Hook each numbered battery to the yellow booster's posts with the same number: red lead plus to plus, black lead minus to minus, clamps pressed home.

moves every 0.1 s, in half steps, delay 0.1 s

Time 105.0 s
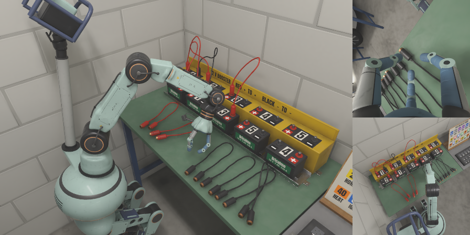C537 R512717468460582460557557559043t500470647i526515646m474514646e461623490

R509516473
hold
hold
hold
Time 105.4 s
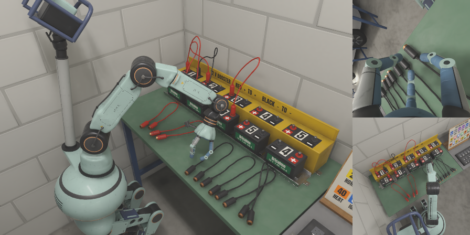C537 R513719464459581458556558558043t500470647i526515646m475514646e463625489

hold
R489504489496502504500
R478506478493502505500
R469518471493502505500
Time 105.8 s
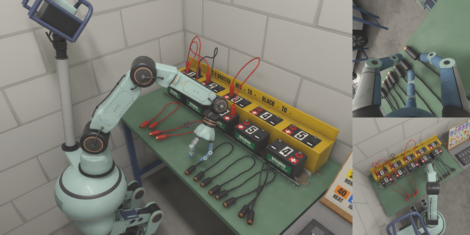C537 R510720462457579456556561556043t500470647i526515646m474514646e463625489

R467530471493504507500
R480534482
R493534493
R496528502
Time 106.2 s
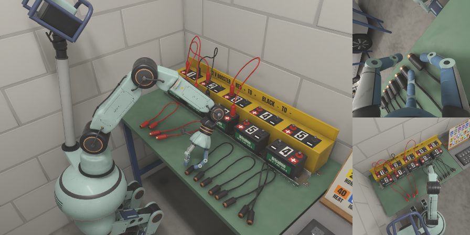C537 R505727458454576455555565553043t500470647i526515646m475514646e465626488

R497520506
R498518504
R498520502
R498520500
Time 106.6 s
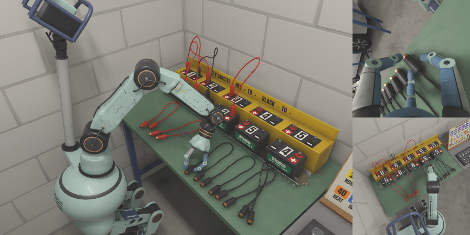C537 R505731459454576455555565553043t500470647i526515646m474514646e467628489

R500516500t500506500i495497500m505498500
R500510500t500512500i490495500m510495500
R500510498t500512500i490497501m510497501
Rt500501500i490497501m501502501
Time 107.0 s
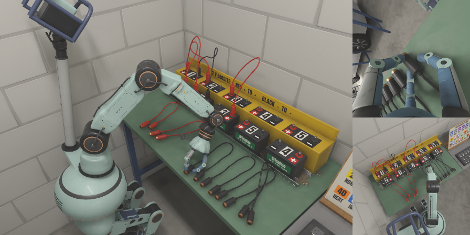C537 R505733459454576455555565553028t500476648i519509646m480509646e468629489

R500508498t500507497i497500499m505500498
R500510498t500509496i497499497m507498497
R500510496t500510496m508498497
Rt500509497m506498498
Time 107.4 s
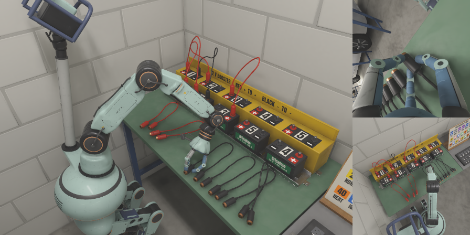C537 R505733458454576455554565553027t500476647i517508645m481508646e468629489

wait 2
R500506500
R500504500
R500502500
Ri497498499m505497498
hold
